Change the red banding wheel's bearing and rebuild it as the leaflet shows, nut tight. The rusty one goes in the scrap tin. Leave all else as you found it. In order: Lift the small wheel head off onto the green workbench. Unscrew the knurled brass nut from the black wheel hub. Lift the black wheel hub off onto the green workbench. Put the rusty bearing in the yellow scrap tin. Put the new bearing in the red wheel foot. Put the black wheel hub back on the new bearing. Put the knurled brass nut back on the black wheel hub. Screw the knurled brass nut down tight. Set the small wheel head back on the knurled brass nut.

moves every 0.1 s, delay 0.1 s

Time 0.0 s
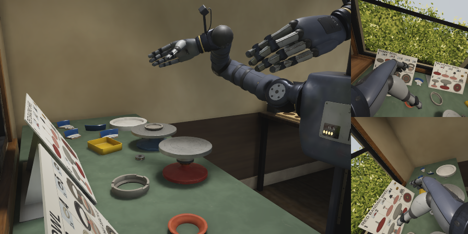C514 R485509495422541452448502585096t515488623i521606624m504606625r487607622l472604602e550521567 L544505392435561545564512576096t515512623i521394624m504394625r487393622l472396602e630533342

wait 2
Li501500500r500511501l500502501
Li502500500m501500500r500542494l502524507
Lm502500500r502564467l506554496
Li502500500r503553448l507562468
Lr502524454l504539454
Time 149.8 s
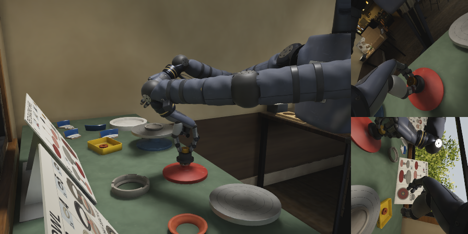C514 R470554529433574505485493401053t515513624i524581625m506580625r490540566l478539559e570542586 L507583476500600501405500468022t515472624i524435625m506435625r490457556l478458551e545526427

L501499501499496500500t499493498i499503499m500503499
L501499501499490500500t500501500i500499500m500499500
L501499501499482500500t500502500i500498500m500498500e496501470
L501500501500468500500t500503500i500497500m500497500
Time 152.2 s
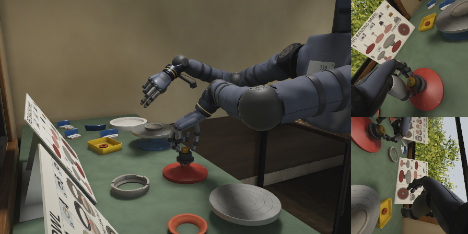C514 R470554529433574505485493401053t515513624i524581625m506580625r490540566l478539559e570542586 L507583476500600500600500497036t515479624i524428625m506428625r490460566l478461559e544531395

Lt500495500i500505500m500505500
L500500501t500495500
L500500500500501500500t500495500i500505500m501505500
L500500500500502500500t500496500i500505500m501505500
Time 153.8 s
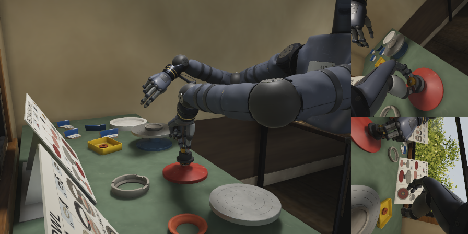C514 R470554529433574505485493401053t515513624i524581625m506580625r490540566l478539559e570542586 L507583476500600500519500402022t516472624i523435625m506434625r490460559l479461554e546525382

L500500501500544500500
L500499501500548500500
L500500500500552500500t499483495r499499499l500499499
L501500500500554500500e495494563
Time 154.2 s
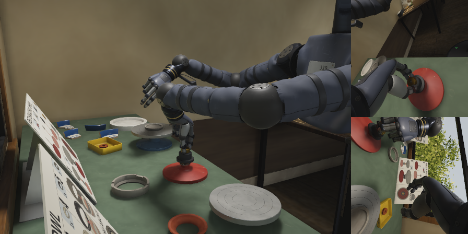C514 R470554529433574505484493401053t515513624i524581625m506580625r490540566l478539559e570542586 L507583476500600500454500411022t519472625i523435626m506435625r491459558l479460552e544530394

L501499500500553500500t494483495i500509497m500507498r499499499l500499499
L500499501499537500500t491484495r500499499l500499499
L500499501499516500500t488484495i500507498
L500499501
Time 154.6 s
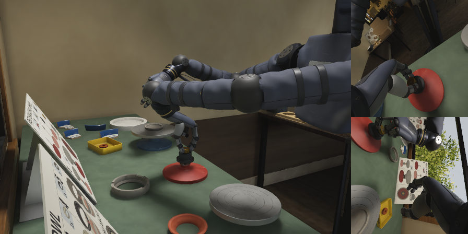C514 R470554529433574505485493401053t515513624i524581625m506580625r490540566l478539559e570542586 L508583476501600500411501454020t524471624i524437625m506436625r490458556l478458551e543527419

Lt486484494r500499499
Lt489487496i499504499m500507497
L499500503499500501500t496495499i500501500m500503499
L499500503499498501500t501501500i500499500m500500499r500501500
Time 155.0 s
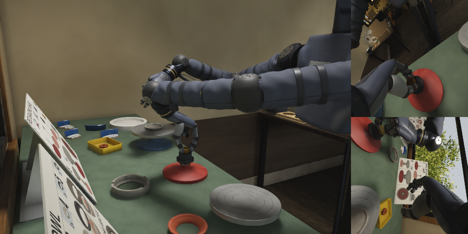C514 R470554529433574505485493401053t515513624i524581625m506580625r490540566l478539559e570542586 L508583476501600500411501455019t522471624i524438625m506435625r490457556l478458551e543527420

L499500503499492501500t501502500i500498500m500498500
L499500502499484501500t500503500i500496500m500497500
L499500500499471501500t498503500i500496500m500496501e497502459
L500500499500458501500t495505500i500493500m500494500r500501504l500501503
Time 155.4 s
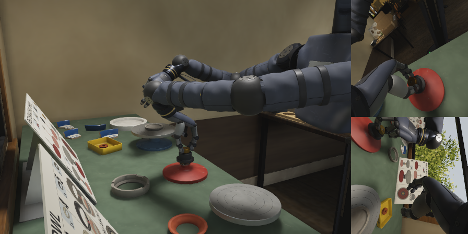C514 R470554530433574505485493401053t515513624i524581625m506580625r490540566l478539559e570542586 L507583477500600500420500440026t524475625i525434625m507432625r490458556l478458551e543528416

L501500498500452500500t492505500i499495500m500496500
L501500498501452500500t493503500i499496500r500501507l501502506e506500447
L501499500501467500500l500501503
L501499500501486500500r500500504l500500503
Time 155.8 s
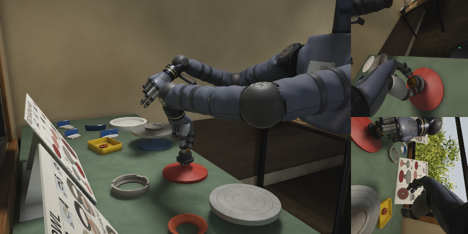C514 R470554529433574505485493401053t515513624i524581625m506580625r490540566l478539559e570542586 L507583476500600499474500403036t516479625i524428625m507428625r490460561l478460555e544529393

Lr500500502l500500502
Lr500500502
Lr500500502
L500500500l501500501
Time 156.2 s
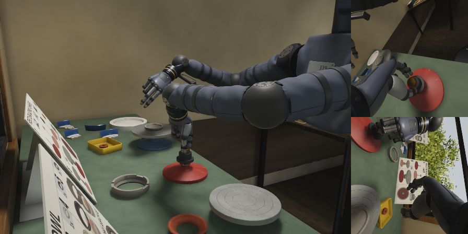C514 R470554529433574505485493401053t515513624i524581625m506580625r490540566l478539559e570542586 L507583476500600500480500402036t515479625i524428625m507428625r490460565l478460558e545528389

Lt500493500i500506500m500507500l501501502
L500500500t500494499i500505500m500504499
L500500500500501500500t501478494i499510498m499510496r500500499l500500499
Lt499500500i500504500m500505500r500501500l500500501
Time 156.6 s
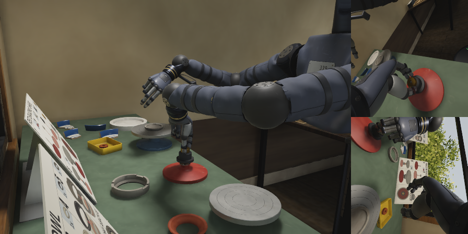C514 R470554529433574505485493401053t515513624i524581625m506580625r490540566l478539559e570542586 L507583476500600500480500402027t516475624i524432625m506433625r490460566l479461560e545528389

L500499500500501500500i500499500m500500501
L500499501t502480494i499510498m500508498r500500499l500500499
Lt506456479i497520492m499518490r500500497
L500500500500501500500t508446465i496528487m499526485l501500497
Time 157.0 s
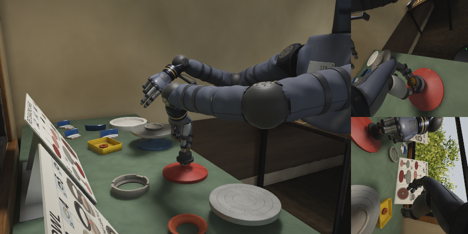C514 R470554529433574505485493401053t515513624i524581625m506580625r490540566l478539559e570542586 L507583476500600500479500402022t515473624i524435625m506435625r490460565l479461559e544528390

Lr500500497l501499497
Lt509447465i495529487m499527485r500500497
L500499502500502500500t510449468i493525489r500500497l500500498
L500499502500507500500t509451470i493524489m501526486r500500497l500500498
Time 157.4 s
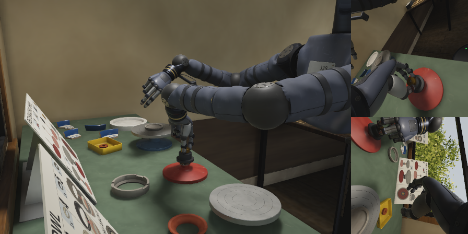C514 R470554529433574505485493401053t515513624i524581625m506580625r490540566l478539559e570542586 L507583476500600500477500403018t514470623i526438624m505435624r490460561l479460556e545528390

L500500501500511500500t508455475i495523491m500523489l500500498
L500500501500512500500t506459479i500522492m500519491r500499497l500499498
L500500501500510500500t504462482i503522492m500517492l500499498
L502500500500506500500t501465485i499520493m500515493l500499498
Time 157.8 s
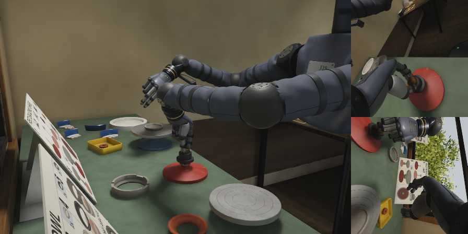C514 R470554529433574505484493401053t515513624i524581625m506580625r490540566l478539559e570542586 L507583476500600500463500407020t518471624i523435625m506437624r490460558l479459553e544529394

Lt499469487i498517494m500513494r499499499l500499498
Lt498470488
Lt498469487r500499499
L502500500500502500500t498466486i497518494m500514494r500499499
L503500500500505500500t499464484i497519493m500515493r500498499
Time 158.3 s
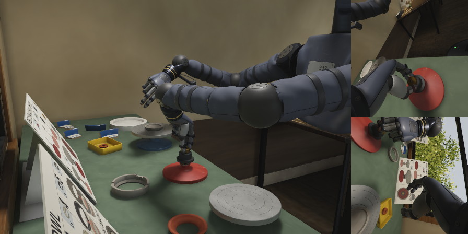C514 R470554529433574505485493401053t515513624i524581625m506580625r490540566l478539559e570542586 L507583476500600500460500408020t518471624i524435625m506437624r490459557l478458551e544529395

L503500500499507500500t499463483i496520492m500516492
L503500500499509500500t498463483
L503500500500508500500m500516493
L503500500500505499500t497462482i498521492
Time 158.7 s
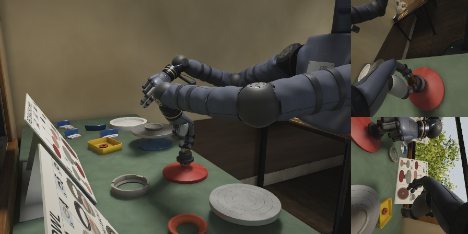C514 R470554529433574505485493401053t515513624i524581625m506580625r490540566l478539559e570542586 L507583476499600500453500412020t519471624i523435625m506437624r490457556l478458551e543529397

hold
hold
hold
L503500499499504500500t496463483i496519493
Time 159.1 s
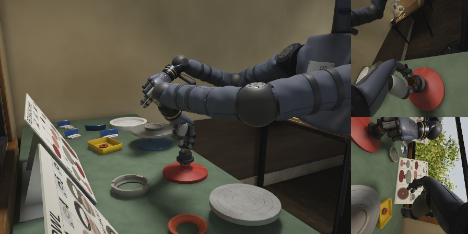C514 R470554529433574505485493401053t515513624i524581625m506580625r490540566l478539559e570542586 L507583476500600500450500414020t519471624i525436625m506437625r490457556l478458551e543530399

L503500499500508500500
L503500499500510500500t495464484i496518493m500515493
L503500499499509499500
L503500499499506499500t494465484m500514493
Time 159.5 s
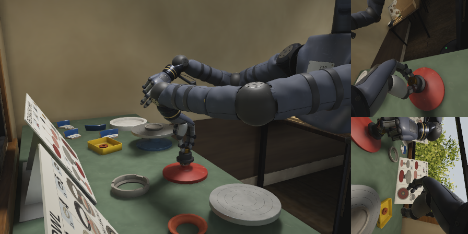C514 R470554530433574505485493401053t515513624i524581625m506580625r490540566l478539559e570542586 L507583476499600501443500418020t519471624i525436625m506437625r490457556l478458551e543530401

hold
hold
L503500499499505500500
L503500499499508500500
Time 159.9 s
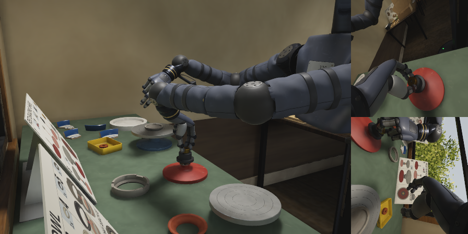C514 R470554529433574505485493401053t515513624i524581625m506580625r490540566l478539559e570542586 L507583476500600500440500420020t518471624i524435625m506437624r490457556l478458551e543530402

L504500499500507500500t495464483i497520492m500515493
hold
hold
Lt494463483
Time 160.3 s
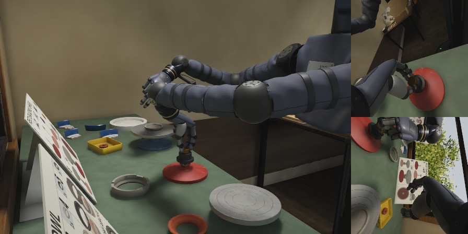C514 R470555530433574505485493401053t515513624i524581625m506580625r490540566l478539559e570542586 L507583476500600501435500424020t518471624i525435625m505437624r490457556l478458551e543530404

Rt500496500i500504500m500504500 Lt496472489i497515495m501511495
Rt500492500i500508500m500508500 L503500499499500499500t497490498i499505499m501504499
Rt500493500 L503500499499498500500t500501500i500499500m500499500e499495497
L503500499499493500500t500502500i500498500m500498500e499497492
L502500499500488500500t500502499i500496500m500496500
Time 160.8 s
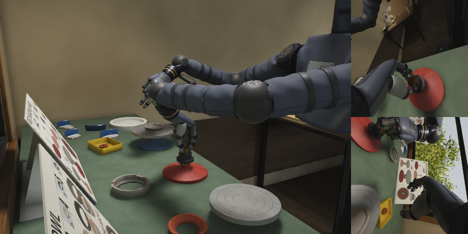C514 R470554529433574505485493401065t515507624i524587625m506587625r490540566l478539559e570542586 L507583476500600500436500423022t517473624i525435625m505437625r490457556l478458551e543529404

L501500499500485500500t500503499i500495500m500496500
L501499499500481500500t499511500i500488500m500487500r500502504l500502504
L500499499500470500500t499519500i499482500m501480500r500501503l500501503
R502500499 L500500499500460500500t498517500i499483500m501481500r500502507l501502506e505491464
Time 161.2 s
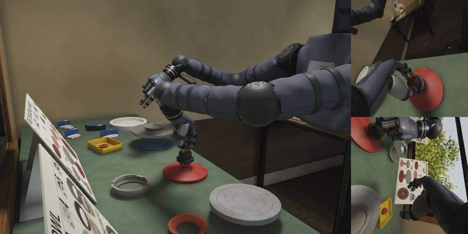C514 R470554529433574505485493401068t515506624i524588625m506588625r490540566l478539559e570542586 L508583476500600500455500411033t517478624i525429625m505431625r490457557l478459552e544529396

R507501492503496500500 L500499499500458500500t499511500r500500504
R512502486505492500500 L501499499501459500500t499504500r500500504l500500503
R516503480507489501500 L501499500501462500500r500500502l500500502
R519504476509486501500 L501499501500464500500r500500502l500500502e501486492
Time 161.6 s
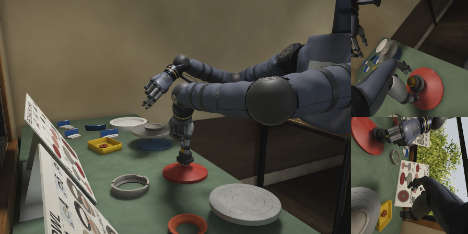C514 R473555526433574504490496401068t515506624i524589625m506588625r490540566l478539559e570542586 L507583476500600499513499401067t515495624i524412625m506412625r490459563l479461557e546524383

R522505474510484500500 L501497501500467500500e502502495
R526505470511481501500 L500488500501478500500r500500502e502507496
R530507465512479502500 L497477497502490500500r500501501e502499494
R532507463512477502500 L485473487508491500500r500501501
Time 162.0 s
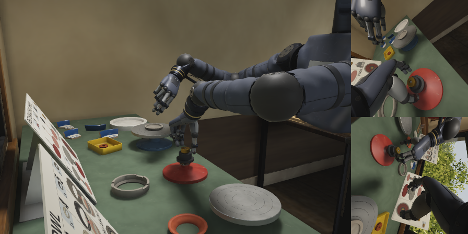C514 R483557515431573498514511402068t515506624i524589625m506588625r490540566l478539559e568542584 L508580476500600500555500416068t515495624i524412625m506412625r490459565l478461559e546522380

R532507463512476502500 L472476476517486500500
R532508463513476502500 L464487465522481500500
R531508463513476503500 L463496459524477499500
R532508464512476503500 L469502455522473498500
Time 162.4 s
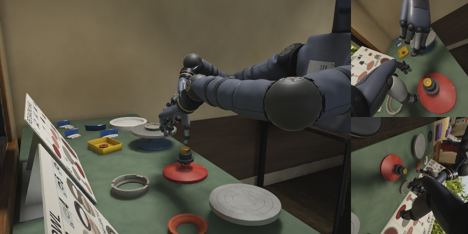C514 R496560499431571488546530416068t515506624i524589625m506588625r490540566l478539559e563543580 L497571468498598521570516430068t515495624i524412625m506412625r490460566l478461559e552525369

R532508465511476503500 L478505453519470497500
R532508465511475504500 L495506454513468495500
R533508465511475504500 L509507455508467494500
R533508465511475504500 L522507458503467492500
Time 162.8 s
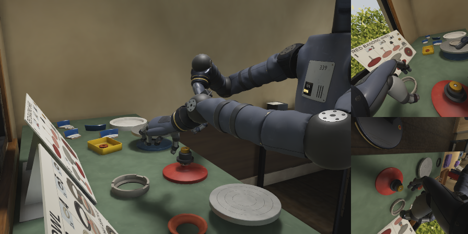C514 R510564483433570475569546444068t515506624i524589625m506588625r490540566l478539559e555545571 L488572449488589544593526473068t515495624i524412625m506412625r490460566l478461559e564537355

R532508465511475505500 L532507461500468490500e524510481
R532508465510475505500 L538506464499471489500
R532508465510474505500 L541506466499473487500
R533508465510474506500 L541504466499476483500
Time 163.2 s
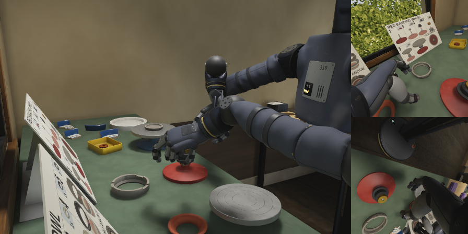C514 R525567467440570463579558481068t515506624i524589625m506588625r490540566l478539559e545547557 L500575431480590539597514519068t515495624i524412625m506412625r490460566l478461559e575543347

R533507465510474507500 L540504464500478480500
R532507465510474508500 L537503461503479476500e515486484
R532508465509474508500 L534502460506481472500e517482482
R533508465508474509500e484481453 L529500459508484468500
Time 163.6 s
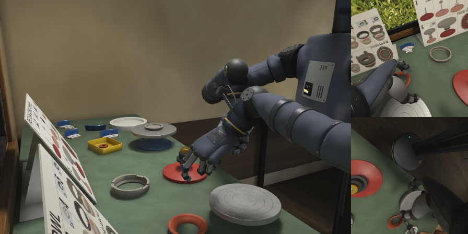C514 R539571451449571451572566522068t515506624i524589625m506588625r490540566l478539559e537546538 L517576416492593536585487551068t515495624i524412625m506412625r490460566l478461559e583540341

R533508466508474510500e483465452 L523500460510486466500
R528514471507477510500e489472457 L516503463511489466500
R523521476506482508500e498493463 L512510467512491467500
R513523485503489505500 L507516479509495477500
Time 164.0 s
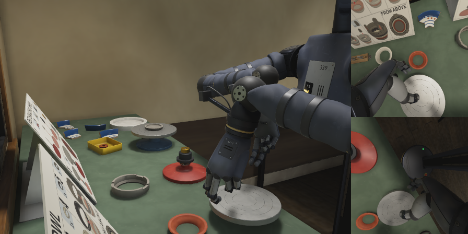C514 R553575437458571443547571553068t515506624i524589625m506588625r490540566l478539559e531536517 L528577399524583551556445562068t515495624i524412625m506412625r490460566l478461559e590534335

R505520494 L503519491504498489500e500503501
R501512500500499500500 L502514499500500496500e499501501
hold
L500500501500500500500
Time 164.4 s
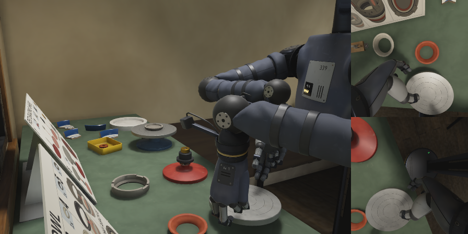C514 R557583433461571441538571559068t515506624i524589625m506588625r490540566l478539559e532539512 L531583393538571559539429559068t515495624i524412625m506412625r490460566l478461559e590535335

L500500500
R500501500t500504500i500496500m500497500 L500501500t500495500i500504500m500503500
R500507500t500506500i500495500m500495500 L501506500t500493500i500505500m500505500
R500513500i500495500 L501513500i500505500
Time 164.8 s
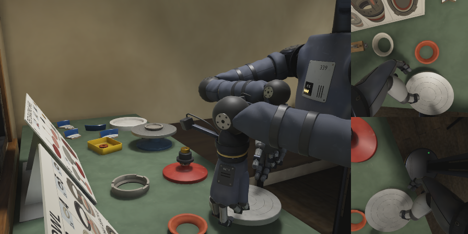C514 R557584433461571441538571559067t515506624i524588625m506588625r490540566l478539559e532539512 L531584393538571559538429559067t515494624i524412625m506412625r490460566l478461559e590535335

R500519499t500505500i500495500m500495500 L501520500t500494500i500505500m500505500
R500522499t500504500i500495500m500495500 L501523500t500495500i500505500m500505500
R500520499t500504500i500495500m500495500 L501521500t500496500i500505500
R500516500t500504500i500495500m500495500 L501516501t500496500i500505500m500504500
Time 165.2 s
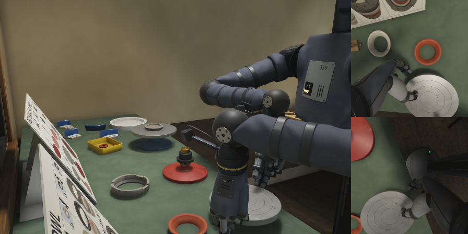C514 R557591432461571441538571559054t515513624i524581625m506581625r490540566l478539559e533542512 L531591393539571559538429559052t515487624i524419625m506419625r490460566l478461559e591537336

R499510497t500504500i500495500m500495500 L503509504t500496500i500505500m501504500
R496504493t500504500i500495500m500495500 L505504507i500505500m501504500
R494501490t500504500i500495500m500495500 L506501509t500497500i500505500m500504500
R493500490t500504500i500495500m500495500 L507500510t500497500i500505500m500504500
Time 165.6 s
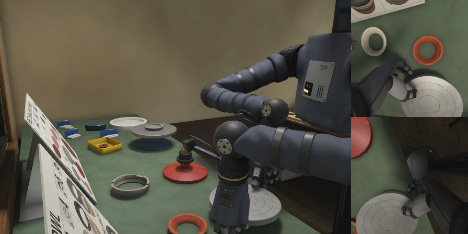C514 R556596431461571441538571559043t515517624i524575625m506575625r490540566l478539559e534544512 L532596395539571559538429559042t515482624i524425625m507424625r490460566l478461559e591539336

R494499492t500504500i500495500m500495500 L506500508t500496500i500505500m500504500
R496499494t500504500i500495500m500495500 L504500507i500505500m500504500
R498500496t500504500i500495500m500495500 L502500504t500496500i500505500m500504500
R499500498t500504500i500495500m500495500 L502499502t500497500i500505500m500504500
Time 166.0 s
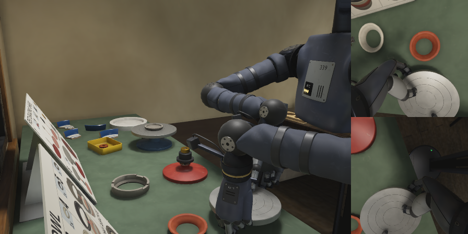C514 R553596427461571441538571559032t515522624i524569625m506569625r490540566l478539559e534544509 L535596398538571559539429559033t515478624i524431625m506428625r490460566l478461559e591540336

Rt500505500i499500500m500495500 Lt500496501i499500500m500504501
Rt500505500i499500500m500495500 Lt500496500m500504500
Rt500505500m500495500 Lt500496500i499500499m500504500
R500499500t500499500m500495500 Lt500495500m500505500
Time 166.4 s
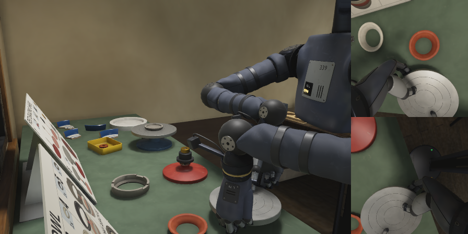C514 R553596426461571441538571559025t515526625i524569626m506563625r490540566l478539559e534544509 L535596399538571559538429559027t515474625i524431626m506433625r490460566l478461559e591540336

R500491500t500504499i500496499m500498499 L500491500t500495500m500505500
R500481500t501515496i499491498m500494497r500501498l501501499 L500481500t500501500i501500500m500505500
R500470501t502525491i498486496m500489494r500500497l501501497 L499470501t500496499i500503500m500503499
R500462503500501500500t502526490i498484495m500488494 L498462504500501500500t501486495i499510498m499506496r500500498l501500498
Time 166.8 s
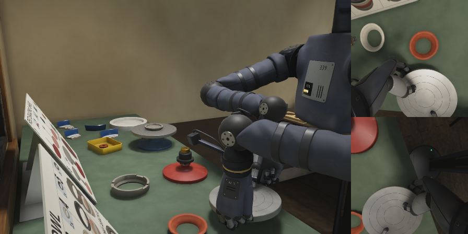C514 R553592426461571441538571559020t516530624i524569626m506561625r490540566l479539559e533542509 L535593399539571559538429559023t516471625i524429625m507437626r490460566l478461559e591539336

R497462509500503499500i498483495m499487494r500500497 L492461512500504500500t502475491i498515497m499512494r500500497
R493468516501505499500i499485496r500500497l500500498 L486465520500506500500t502475490i498516495m499514493l501500497
R487476523501507499500l500500498 L480473528499507500500t503478492i498515496r500500497e465495519
R484481527501507499500t503523491r500500497l500500498 L476480533499507501500r500500497l500500498e462495524
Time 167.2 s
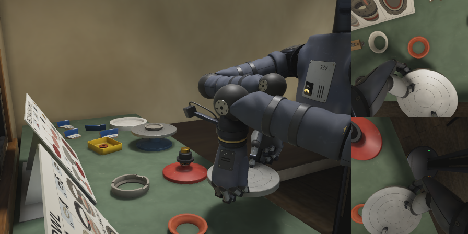C514 R551577430459570442541572557015t515533623i524566625m506559624r490540562l479540556e531535511 L532577403542570558541429557017t515466623i524430625m506437625r490460564l479461557e584536338

R483483530502506499500l500501498 L477483535499507501500l500500498
R483483530502505499500r500500497l500501498 L478482534499505501500r500500497l500500498
R483484530502503499500 L479483533499503502500e468486526
R482484531502502499500r499501498l500501498 L480484533499502502500r500499497l500499498e471481525
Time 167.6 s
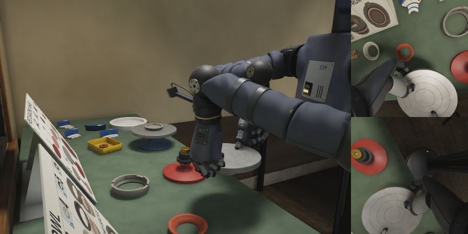C514 R544569442453569445546572552015t515533623i524566625m505559625r491540559l479540553e529530524 L522570417547569554545428553016t515466623i523432624m506438625r490460560l479460555e569534350

R481485532 L480484533498502502500e473486528
R481487533 L480486534e474491532
R481490534t504523491r500501499 L481489535r500499498l500499498e477492532
R481492534502501499500 L481491535e479492533
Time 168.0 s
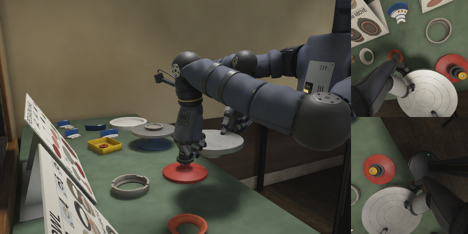C514 R535563456452569446547572551015t515533623i524566625m505559625r490541557l478541552e531527540 L513563432549570553547428552016t515466623i523432624m506438625r490459558l479460553e557528362

R481495535 L481494535e481492534
R482499536r500502499 L482498536r499499499e483495536
R483503536 L483502536e485495536
R483506535 L483506536499501502500e487496537
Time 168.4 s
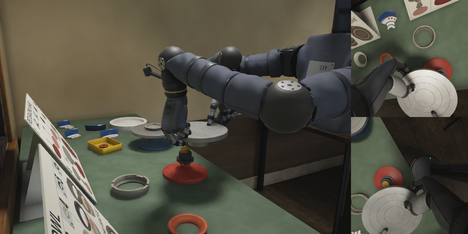C514 R527561471451569447547572551015t515533623i524566625m505559625r490542556l478541551e538525557 L505561447549570553547428552016t515466623i523432624m506438625r490458556l478459551e548526377

R485511532 L484510533e490498535
R487515528502501499500 L487514529e493502532
R492517519 L492517519e496504522
R497517509 L497517510e499506511
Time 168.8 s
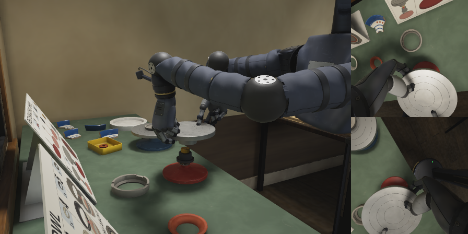C514 R520566485451569447547572551015t515533623i524566625m505559625r490543556l478541551e547526571 L498566461549570552547428551016t515466623i523432624m506438625r490458556l478459551e544526392

R500511502 L500511502e500505503
L501504499e500502500
Le500498498
hold
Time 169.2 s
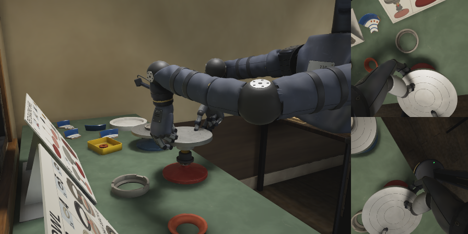C514 R519571488451569447547572551015t515533623i524566625m505559625r490543556l478541551e549528573 L497571464549570553547428551016t515466623i523432624m506438625r490458556l478459551e543528395

hold
R500504500 L500503500
R501508499 L500507500
R501510500 L501510500
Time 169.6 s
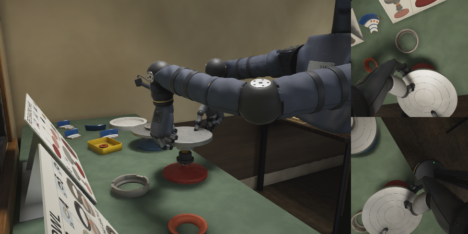C514 R519572488451569447547572551015t515533623i524566625m505559625r490543556l478541551e549528573 L497572464549570553547428551016t515466623i523432625m506438625r490458556l478459551e543528395

R501510500 L501509500
R501511500 L501510500
R501511500 L501511500
R501511500 L501511500
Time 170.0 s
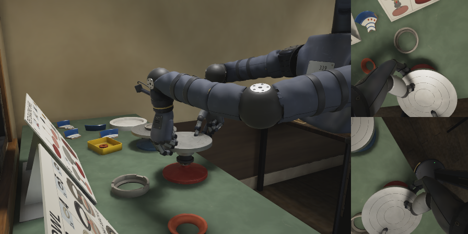C514 R519577488451569447547572551015t515533623i524566625m505559625r490543556l478541551e550530573 L497576464549570553547428551016t515466623i523432625m506438625r490458556l478459551e544530395

R500510500 L501509500
R500506500 L501505500
R501501500t505523491i497485495
hold
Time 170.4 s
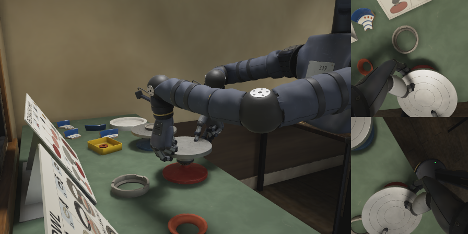C514 R519581488451569447547572551015t515533623i524566625m505559625r490543556l478541551e551532573 L497581464549570553547428551016t515466623i523432624m506438625r490458556l478459551e544532395

hold
R501500500t504517494i499489497m500491496 L500500500t502484494i499510498m500510496r500499500
R501500501t501506499i500496500m500497499 L499500499t500495499i500503500m500503499
R502500502t500499500i500501500m500501500 L498500498t500501500i500499500m500499500r500501500
R503500504t500498500i500502500m500502500 L497500496t500502500i500498500m500498500r500501500
